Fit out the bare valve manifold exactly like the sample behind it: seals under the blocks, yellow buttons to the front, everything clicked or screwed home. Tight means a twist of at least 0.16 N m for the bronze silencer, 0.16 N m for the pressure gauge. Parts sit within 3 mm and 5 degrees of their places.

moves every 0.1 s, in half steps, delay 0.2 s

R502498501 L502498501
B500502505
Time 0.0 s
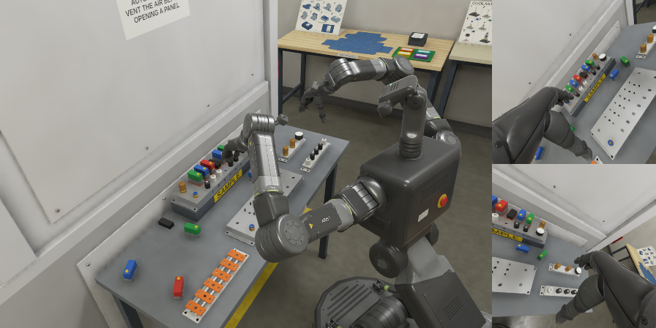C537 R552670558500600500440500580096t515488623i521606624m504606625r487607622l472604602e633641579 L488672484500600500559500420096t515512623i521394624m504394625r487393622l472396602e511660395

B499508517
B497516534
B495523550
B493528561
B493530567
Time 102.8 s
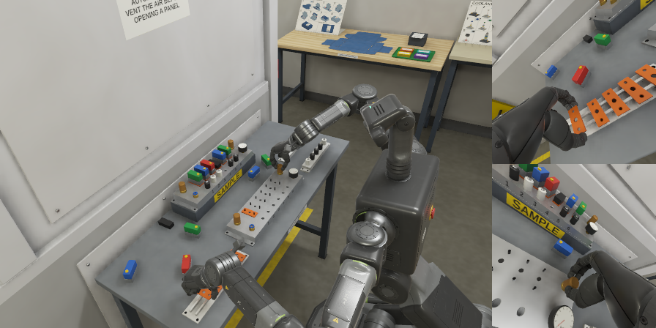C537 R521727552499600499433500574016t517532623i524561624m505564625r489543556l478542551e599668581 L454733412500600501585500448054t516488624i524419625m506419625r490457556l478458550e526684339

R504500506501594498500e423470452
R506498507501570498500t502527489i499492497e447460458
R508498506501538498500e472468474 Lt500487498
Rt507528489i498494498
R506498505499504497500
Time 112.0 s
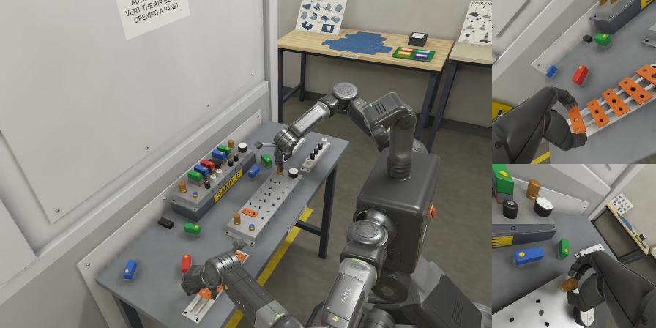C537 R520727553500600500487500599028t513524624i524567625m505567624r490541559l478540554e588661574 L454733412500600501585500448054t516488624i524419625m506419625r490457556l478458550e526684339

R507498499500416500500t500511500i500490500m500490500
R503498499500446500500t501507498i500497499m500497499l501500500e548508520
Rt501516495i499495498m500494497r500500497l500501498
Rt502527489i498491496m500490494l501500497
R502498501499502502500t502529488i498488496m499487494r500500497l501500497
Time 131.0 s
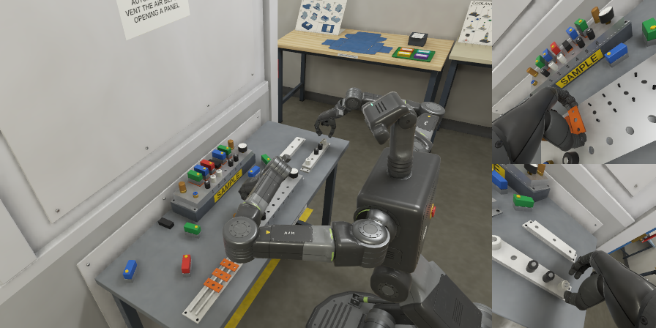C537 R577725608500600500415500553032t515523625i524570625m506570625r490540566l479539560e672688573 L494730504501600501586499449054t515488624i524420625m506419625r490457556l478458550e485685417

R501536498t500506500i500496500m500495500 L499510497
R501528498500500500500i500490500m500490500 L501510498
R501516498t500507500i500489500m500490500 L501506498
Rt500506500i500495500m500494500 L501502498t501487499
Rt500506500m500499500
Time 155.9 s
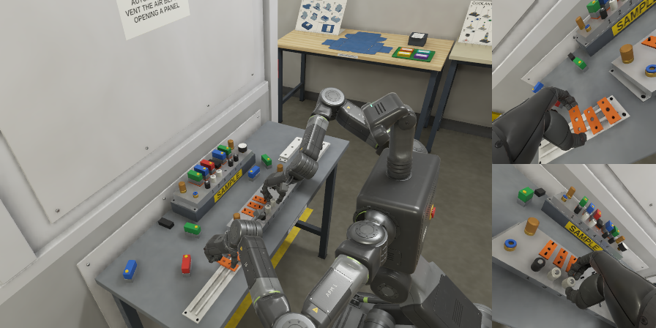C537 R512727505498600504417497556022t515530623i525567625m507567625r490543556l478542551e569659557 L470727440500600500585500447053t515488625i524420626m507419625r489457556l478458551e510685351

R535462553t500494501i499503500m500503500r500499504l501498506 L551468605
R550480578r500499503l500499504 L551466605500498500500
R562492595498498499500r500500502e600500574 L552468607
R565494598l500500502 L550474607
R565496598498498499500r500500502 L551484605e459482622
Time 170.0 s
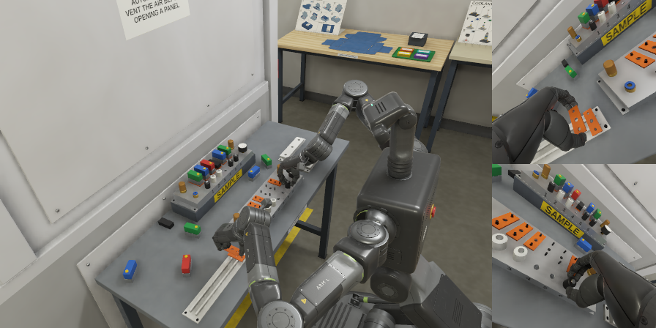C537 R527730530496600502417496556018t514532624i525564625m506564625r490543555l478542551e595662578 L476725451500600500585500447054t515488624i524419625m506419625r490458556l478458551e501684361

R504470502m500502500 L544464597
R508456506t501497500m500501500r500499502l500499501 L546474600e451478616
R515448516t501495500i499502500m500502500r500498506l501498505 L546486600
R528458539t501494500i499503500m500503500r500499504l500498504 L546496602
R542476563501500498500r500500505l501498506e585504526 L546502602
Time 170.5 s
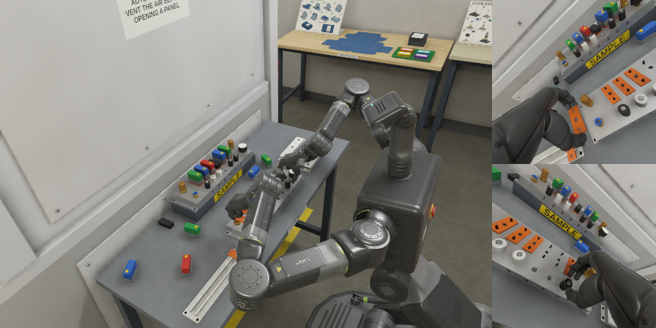C537 R528723531496600501417496556023t514529624i525567625m506567625r490542556l478542551e599659578 L487718475501600500585499447054t515488624i524419625m506419625r490458556l478458551e488680389

R553494581t500498501i500502500m500502501r500499505e609516530 L547506603
R559500591498498499500t500499501l501499504 L547506603
R562504595r500499503 L546508602e509494621
R562506595501498498500r500500502 L546510602
R561508592501498498500 L545512600
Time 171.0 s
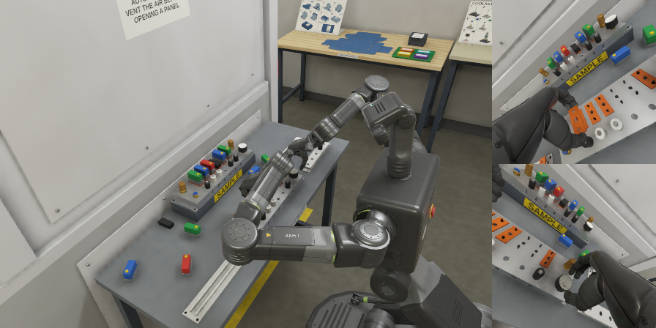C537 R539720549497600501417497556032t515523625i524570625m506570626r490540565l479539559e627665584 L498719502501600500585499447054t515488624i524419625m506419625r490458556l478458551e486679420

R559508591 L543516594
R558508590499498497500 L537522583
R558508590 L529526566e528508572
R558508590501498498500 L517530539
R559506591 L506530516502500501500
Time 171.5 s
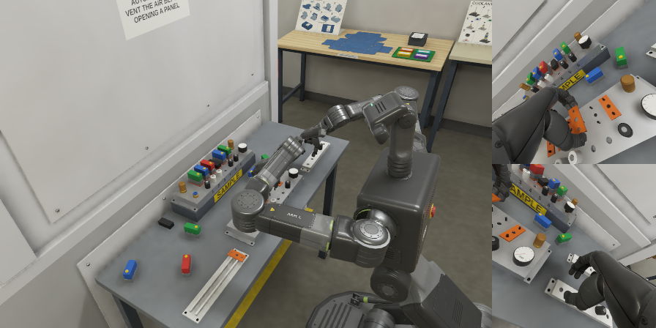C537 R555722573499600500416499554032t515523625i524570625m506570626r490540566l479539559e654678582 L508724526501600499585499447054t515488624i524419625m506419625r490458556l478458551e492681444

R557504588501498498500 L500520500
R552504579
R539504560
R526502538
R511500518
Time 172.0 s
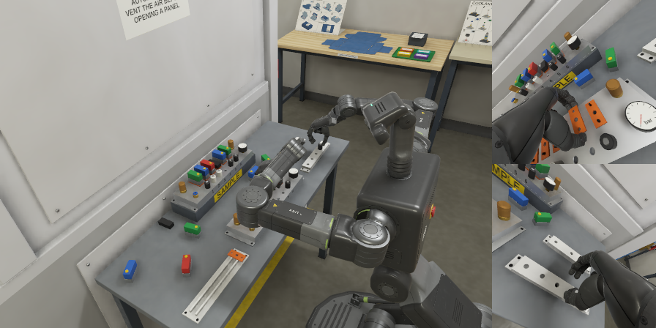C537 R569724595500600500415500553032t515523625i524570625m506570626r490540566l479539559e668686575 L510729530500600500585500447054t515488624i524419625m506419625r490458556l478458551e493683446

R505498504
hold
hold
hold
hold
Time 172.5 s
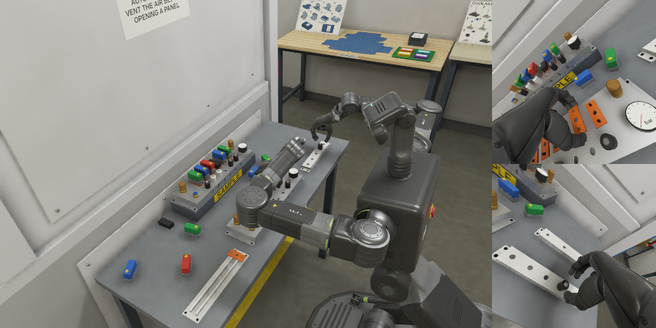C537 R571725599500600500415500553032t515523625i524570625m506570626r490540566l479539559e669686575 L510729530500600500585500447054t515488624i524419625m506419625r490458556l478458551e493683446

R498496495 L500496496
hold
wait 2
R502504496500498500500 L501504498500498500500
R502514496 L499510497498498499500
R501528498 L499514497
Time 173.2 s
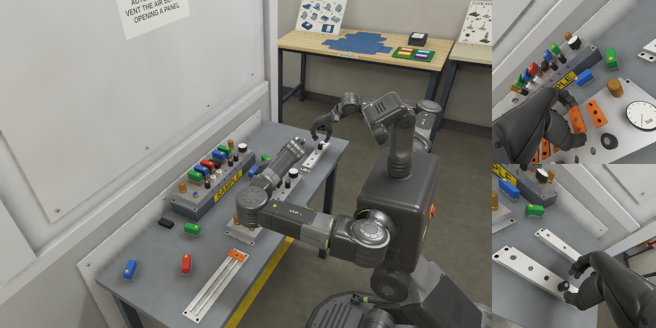C537 R571725598500600500415500553032t515523625i524570625m506570626r490540566l479539559e669686575 L510729529500600500585500448054t515488624i524419625m506419625r490458556l478458551e493683446

R501534498t500504500i500498500m500497500 L501512498
R501530498t500510500i500492500m500491500 L501510498
R502520496t500504499i500496500m500497499 L501508498
Rt501511497i499495499m500495498r500500499l500500499
Rt500502500i500498500m500497500r500499500l500501500 L502500496
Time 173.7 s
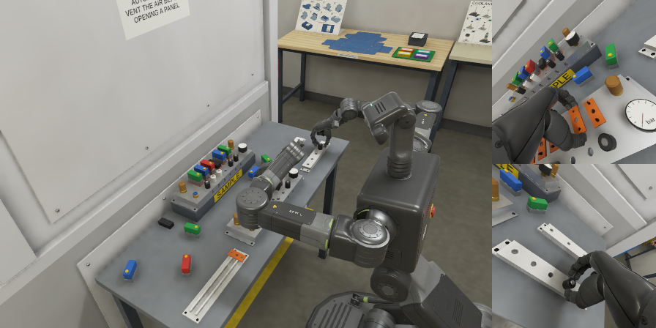C537 R571733599500600500415500552020t515530625i524565625m506564626r490540566l479539559e670687574 L510733530501600499585499448054t515488624i524419625m506419625r490458556l478458551e493685446

Ri500496501r500499500 Lt500488499i500506500r500499500
Rt500504499i500497499m500498499
Rt502518493i499492497m499493496r500500497l500500498
Rt503523491i498491496m499491495
R499490497t503523491i498488496m499489495r500500497l501500497
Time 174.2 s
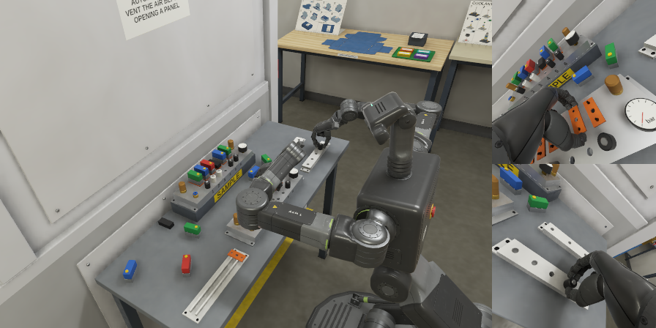C537 R571733598500600500415500552015t515533624i524563625m506563625r490540565l479540559e670687574 L510733529500600499585499448054t515488624i524419625m506419625r490457556l478458551e493685446

R499480497m500488495r500500497l501501498
R499472497t502522491i498487496r500500497l501501498
R501470498t502523491r500500497l500500498
R501474498t502524490m500488495r500500497l500500498
R501478498i498487495l500500498
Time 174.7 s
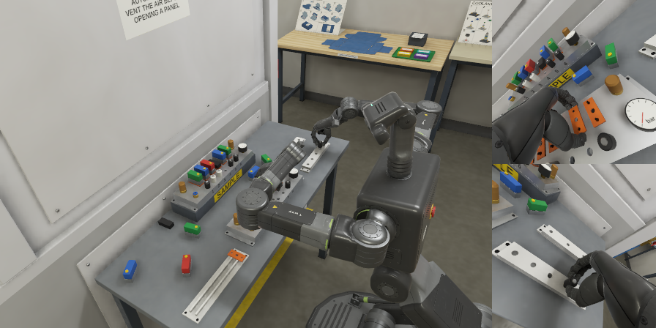C537 R571729598500600500415500552014t515534623i524562625m506563624r490540561l479540555e669687574 L510733529500600499585499448054t515488624i524419625m506419625r490457556l478458551e493685446

Rt503525489i498486495m499487494r500501498l500501498
Rt503526489r500501498l500501498
R499496497m499486494l500501498
Rr500501499
hold
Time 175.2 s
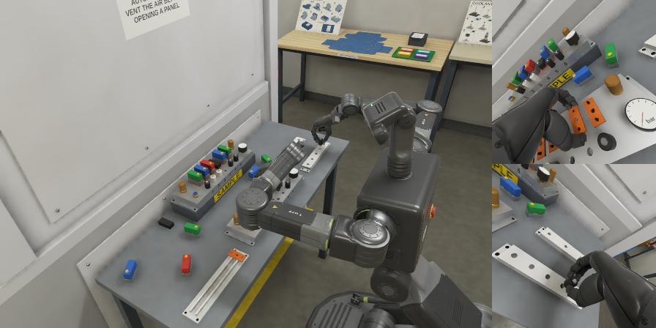C537 R571726598500600500415500552013t515534623i524562625m505562624r490540557l478541552e669686575 L510733529500600499585499448054t515488624i524419625m506419625r490457556l478458551e493685446

Lt500494500i500503500m500503500
Rr499501499 Lt500499500i500500501m500501500
L501498498t500501500i500499500m500499500
Lt500501500i500498500m500498500
Ri497486495r500502499 Lt500502500i500497500m500498500
Lt500503500i500497500m500497500
Lt500505500i500494500m500495500r500501502l501502502
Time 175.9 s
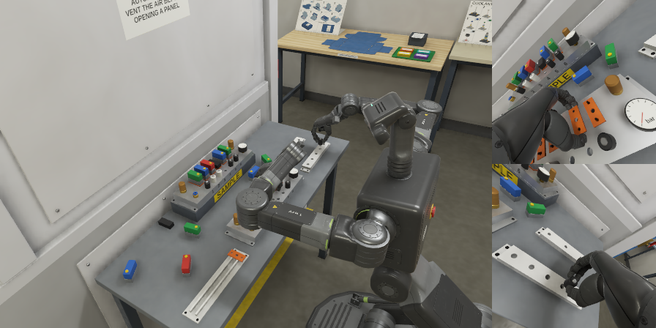C537 R571726598500600500415500552013t515534623i524562625m506562624r490542556l478542551e669686575 L510733529500600499585499448057t515490624i524418625m506417625r490457556l478458551e493685446

Lt500503500i500493500m500496500r500502506l501503503
Lm500498500r500501505l500502505
Li500499500r500501503
Li500502500r500500502l500500502
Lm500499500r500500502l501500502
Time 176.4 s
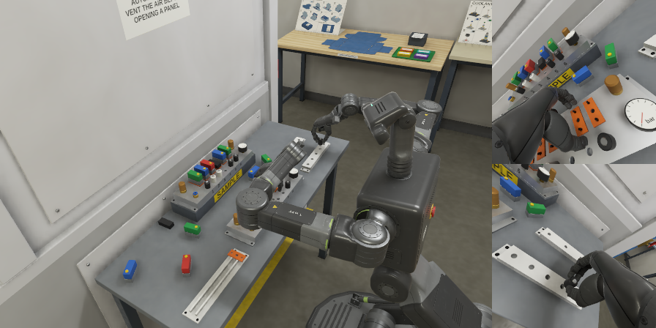C537 R571726598500600500415500552013t515534623i524562625m506562624r490543556l478542551e669686575 L510733529501600499585499448067t515494624i524411626m506413625r490459561l478461555e493685446

R495494487 Lr500500502
R485490471 L499496497m500498501r500500502l500500502
R468484446 L499488497r500500502l500500502
R453480421500502500500 L499476497
R442476405499502502500e443466529 L497462488t500503500i500497500m500498500r500501501
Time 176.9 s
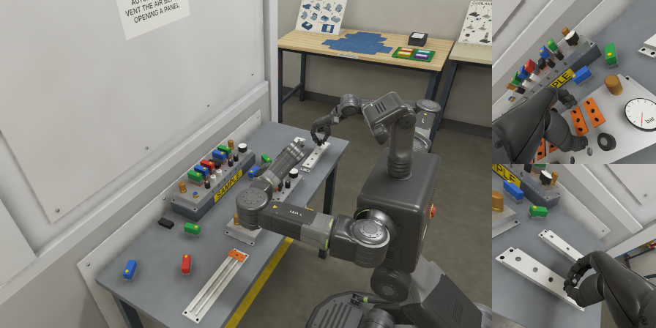C537 R568725593500600500415500552013t515534623i524562625m506562624r490543556l478542551e667685576 L510732529501600499585499448067t515494624i524413626m506412626r490459564l479461558e493684446

R438474399t503529487i497484494m500485493e432454528 L490452469r500501501e499484493
R439472397501502503500t503530486e419446527 L480452443e479474449
R439472397e408444524 L468464415e470478420
R439472397e398440517 L460470396e470480398
R437472397499502502500 L459480389
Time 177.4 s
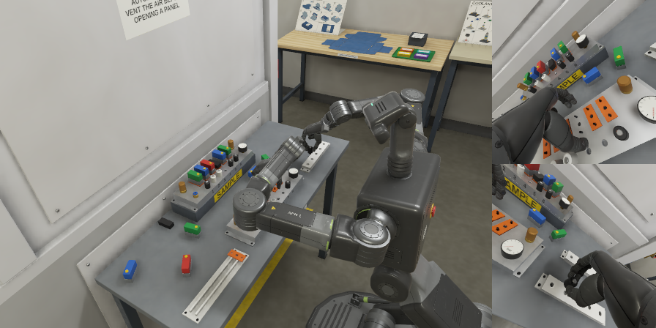C537 R552719569498600501416498554013t515534623i523562625m506563625r490543556l478542551e648674583 L506722520500600499585499448072t514497624i524410626m506410626r490460566l479461559e489679436

R439476397 L459484389500500500500
R439482397 L459486389
R438488399500502500500e369446478 L459488389
R437494398499502502500e369448464 L459490389
R437498397499502502500 L459492389500500500500
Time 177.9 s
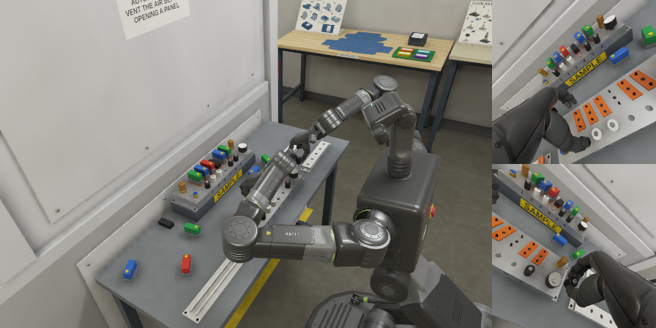C537 R536715544498600500417498555013t515534623i523562625m506563625r490543556l478542551e618659582 L495718492500600500585500448072t514497624i524410626m506410626r490460566l479461559e485679406

R440504400499502502500 L460494391e530504373
R452516417 L462510397e539512377
R468536446 L464530402e547520383
R486548474 L466548407e554524391
R497548492 L468554415
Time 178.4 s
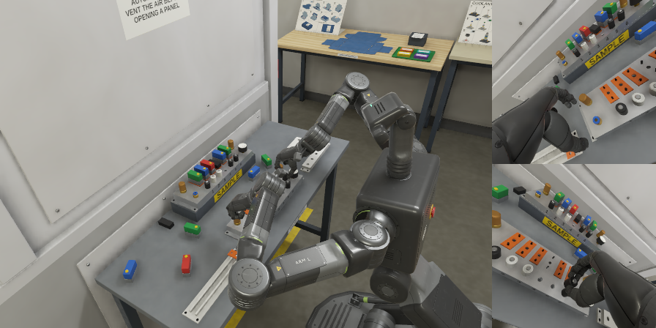C537 R523718522497600500417497556013t515534623i523562625m506563625r490543556l478542551e590653571 L484721465500600500585500448072t514497624i524410626m506410626r490460566l479461559e493682374

R503532499 L475546429
R504516502 L482534448
R502502501 L490518469
L497506488
hold
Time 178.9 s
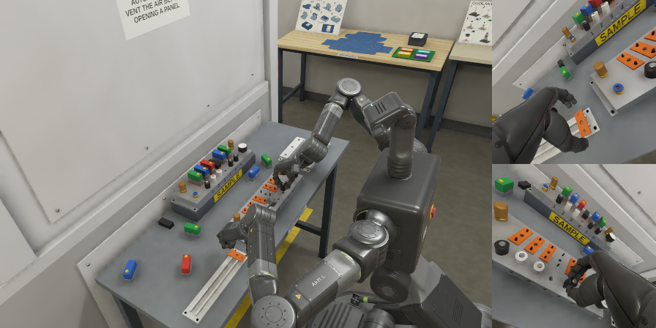C537 R522726521497600500417497556013t515534623i523562625m506563625r490543556l478542551e586657571 L478731449500600500585500448072t514497624i524410626m506410626r490460566l479461559e505686357

hold
hold
R502498501502500501500
hold
L505498504
hold
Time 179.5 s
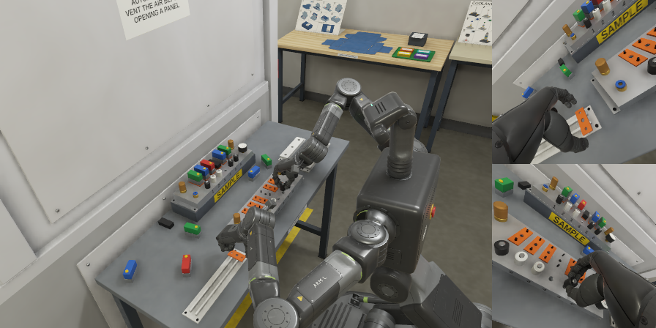C537 R522726521497600501417497556013t515534623i523562625m506563625r490543556l478542551e586657571 L478731449500600500585500448072t514497624i524410626m506410626r490460566l479461559e505686357

hold
hold
hold
R505502502503500499500 L502504501502502501500
R505508502 L499514502
R505512502503500499500 L499524502
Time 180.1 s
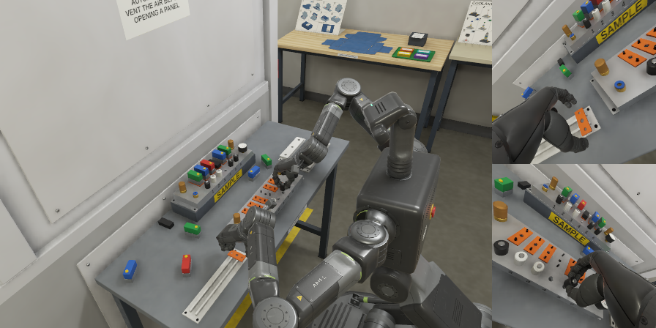C537 R522726521497600502417497556013t515534623i523562625m506563625r490543556l478542551e586657571 L478732449500600500585500448072t514497624i524410626m506410626r490460566l479461559e505686357

R504512502 L501528503t501497500i500502500m500503500
R504514502 L502524501t501494500i500508500m500508500
R504516500t502529487 L502516501i500510500m500510500
R504516500 L502506501t500495500i500504500m500505500
R503514499 Lt500495500i500504500m500504500
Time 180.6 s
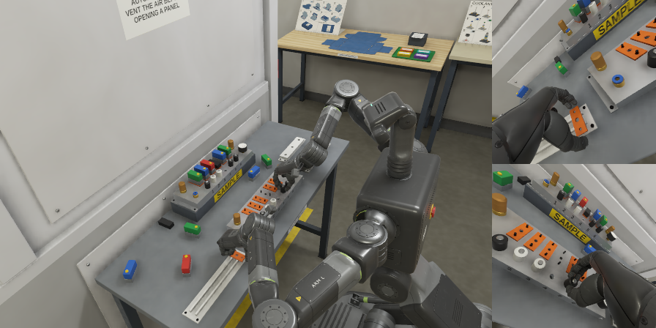C537 R522730521497600503417496556013t515534623i523562625m506563625r490543556l478542551e584659571 L477738449500600500585500447060t515492624i524417626m506417626r490460566l479461559e505688357

R504514500 Lt500495500
R504520502 Lm500503499
R504522502 Lt500492500i499504500m500505499r500500498l500499498
R504524502t505530486 Lt500487499i499506499m500507498r500500497l501500497
R504524502 L501492503l501500497
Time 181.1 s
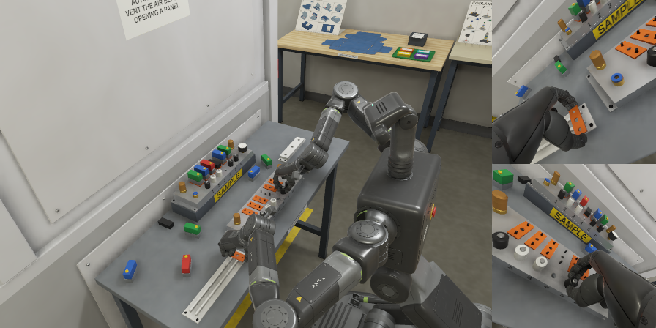C537 R522731521496600503417495556013t514535623i523562625m506563624r490543556l478542551e584661571 L478738449500600501585500447055t515489624i524419626m506420625r490460565l479461559e505688357

L501484503t501486498i500507499m500508498r500500497l501499498
R504516502 L499478502t501486499m500508499r500500497l500500498
R504506502 L499476502l500500498
R504498502e502490496 L499478502t501487499r500500497l500500498
R504492502 L501482503t501488499m499507499l500499498
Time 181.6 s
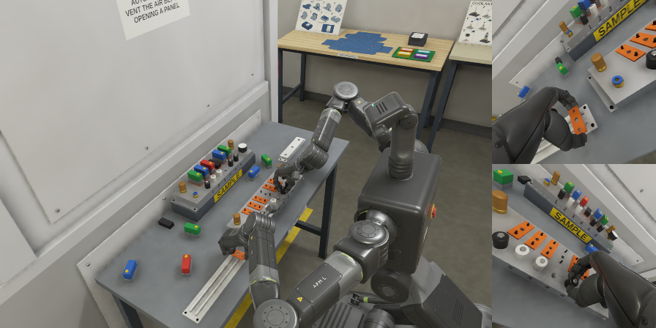C537 R522731521497600503417495556013t515535623i523562625m506563624r490543556l478542551e584661571 L478735449500600501585500447053t515489624i524420625m507420625r491460561l479461555e505687357

R504490502 L502488501t500489499i499505500m499506499r499499497l500499498
Rt503527488i499485495m499486494 Lt500490499l500499498
Rt504528487m499485493 Lm500505499
Rt504530486i498484494m499484493 Lt500491499r500499499l500499499
Rt504531486i497482494m500483493 Ll500499499
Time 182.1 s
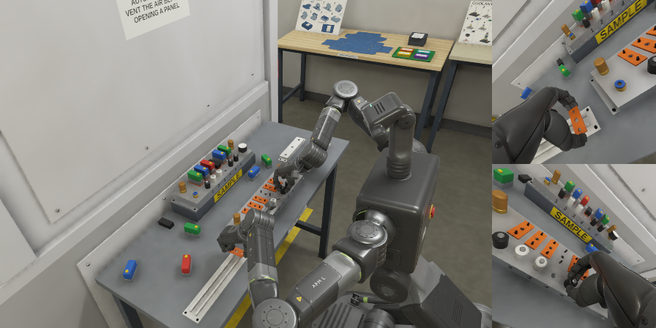C537 R522731521498600503417497556013t515535623i525562625m505563625r490543556l478542551e584659571 L477733449500600500585500447054t515489624i524420626m506420625r490459557l478459552e505687357

Rt501517494i498491497m500491497 Lt500490499r500499499
R503494499t499500500i500501500m500501500
R503496499t500499500
Rt500499500i500502500m500502500 Lr500498499
Rt500499499i500502499m500502499
R502496501t500498499i500502499m500502499
R502488501t500497500i500503500m500503500 L504490506
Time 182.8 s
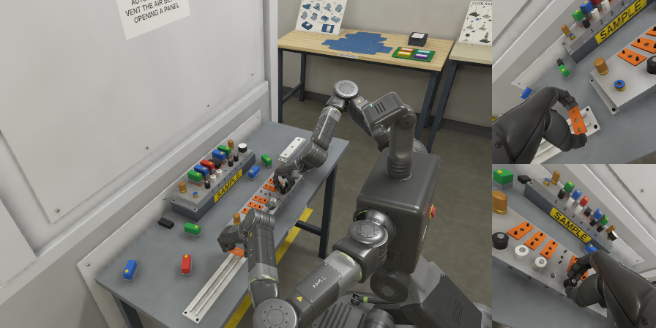C537 R522730521497600503417496556018t515532624i525565625m506565625r490543556l478542551e584659570 L478733449500600500585500447054t515489624i524420626m506420625r490457556l478458551e505687357

R504476502i500502500m500502500 L508474517
R503460508500502500500t500497500m500500501r500499502l500499502 L517456539499502502500
R501450518t500497500i499500500r500498506l500499503 L528444568e450478570
R491452544500510500500t500492501i499506501m501505500r500498504l501497504 L536442589
R483466576498520499500t500487501i499511501m501511500r500497504l501499505 L538444599500500500500
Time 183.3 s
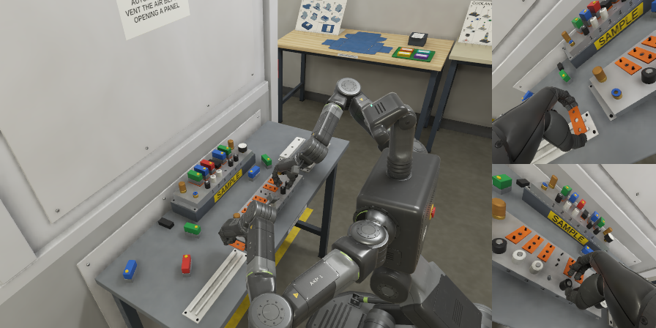C537 R522723522497600503418496557024t515528623i525567625m506567625r490542558l478541553e587656571 L480726456500600500585501447054t515489624i524420626m506420625r490457556l478458551e499685364

R476480601498528499500t500483501i500516500m501516500r500498504e534502518 L540460604
R473488611498532499500t500482500i500517500m500517500l500500503e530504516 L543478608
R475490612498532499500 L545494609500502500500
R474492614498534499500r500500502l500500502 L546500611e476490630
R475494607498532499500 L544504610t500491500i500504500e488488627
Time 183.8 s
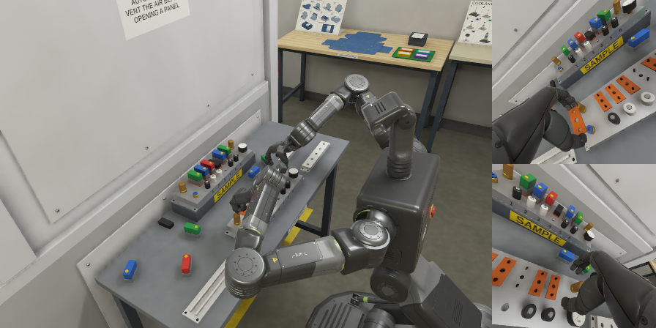C537 R516718546499600501433498574066t515507624i524588626m506587625r490539564l478539558e595656575 L490718483500600500584500446054t515489624i524420626m506420625r490457556l478458551e487680394

R478500596498528499500m500501500r500501501 L544504610
R481512584500524500500r500501501 L544506610
R481530579500522500500 L545508609500502500500t500489499
R484536569500518500500 L538516594i500505499
R487528551 L528530568t501488499
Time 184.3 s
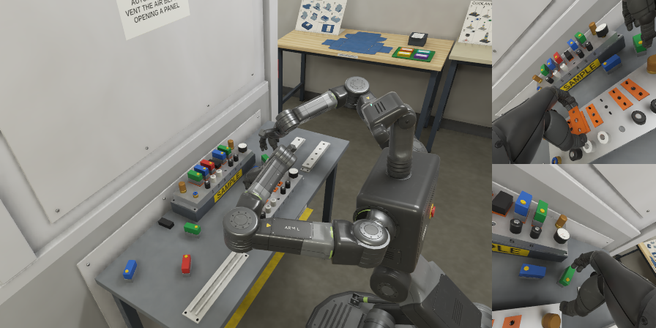C537 R510720571500600500452501588070t515504624i524589626m506589625r490540566l478539560e596660577 L501720511500600499584500446054t515489624i524420626m506420625r490457556l478458551e487679427

R494516528 L517540539t501489499e510518540
R498506508 L508542512e504518515
L502532501t500490499
hold
hold
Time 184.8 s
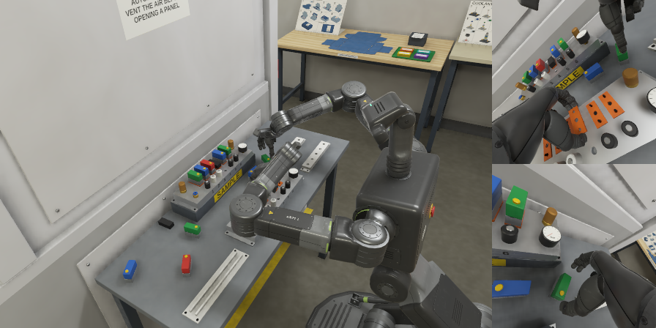C537 R508725578500600499456501590070t515504624i524589626m506589625r490540566l478539560e595664578 L505729521500600499584500445054t515489624i524420625m506420625r490457556l478458551e489683437

Li499504500
hold
Lt501490500
hold
L500498496
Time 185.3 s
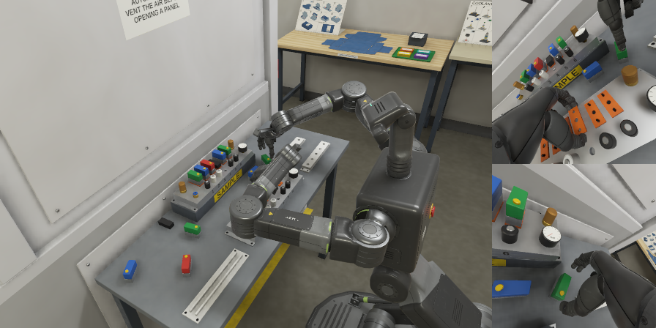C537 R508725578500600500456500590070t515504624i524589626m506589625r490540566l478539560e595664578 L505729521500600500584500445054t515489624i524420625m506420625r490457556l478458551e489683437

L499498493t501489499i500505499
Lt501487499i500506500m500506499
hold
Lt500487499
Lt500488499
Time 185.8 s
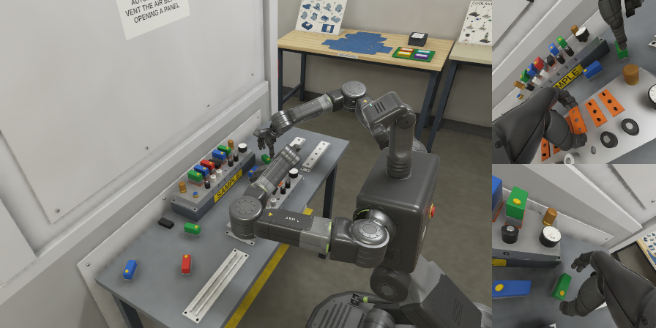C537 R508725578500600500456500590070t515504624i524589626m506589625r490540566l478539560e595664578 L505729521500600500584500445054t515489625i524420626m506420625r490457556l478458551e489683436

R499498497 Lt500489499i499505499
R497504497 Lt500490499m500505499
R495510496502498501500
R498510495
R500504496 Lt501489499i500505500
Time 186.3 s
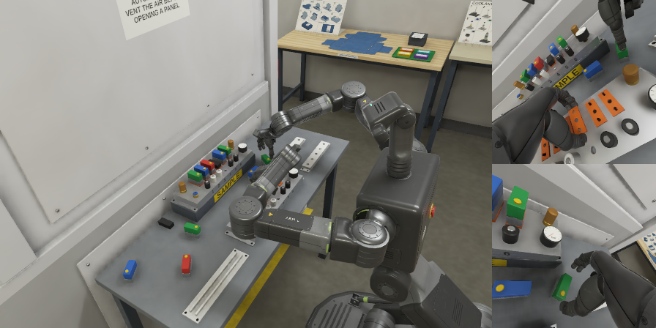C537 R508726578500600500456500590070t515504624i524589626m506589625r490540566l478539560e594664578 L505729521500600500584500445054t515489624i523420625m506420625r490457556l478458551e489683436

L501498498t501488499m500506499
hold
Lt500489499
R501508498e498500499 L499500497503498499500
R501526498e492508498 L498504499503496497500t500491499m500505499
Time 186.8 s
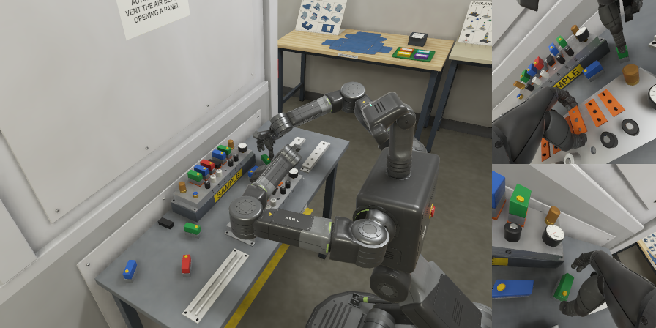C537 R507727578500600500455500589070t515504624i524589626m506589625r490540566l478539560e594665578 L505729521500600500584500445054t515489624i524420626m506420626r490457556l478458551e489683436

R501534498t500507500i500496500m500494500e494510499 L498508499503496497500i500504499
R501526498t500512500i500490500m500489500e497510501 L498510499
R501514498t500513500i500489500m500488500 L501512498
R502506496t500512500i500489500m500488500 L502512496
Rt500499500i500499500m500499500 L501504498t501489499i499505500
